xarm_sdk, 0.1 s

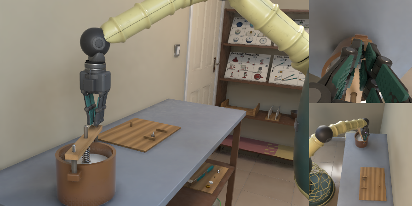R 792 189 203, 0 0 -100, -100 -9 0, 9. Base. Camera 338 980 484, 31 -92 -24, -94 -33 4
arm.set_servo_cartesian([792.4, 189.1, 203.2, -179.9, -0.2, -84.6])
arm.set_gripper_position(69)
base.move(0.0, 0.0, 0.0)

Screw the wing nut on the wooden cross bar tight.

arm.set_servo_cartesian([791.6, 189.1, 203.0, -179.9, -0.2, -86.1])
arm.set_gripper_position(61)
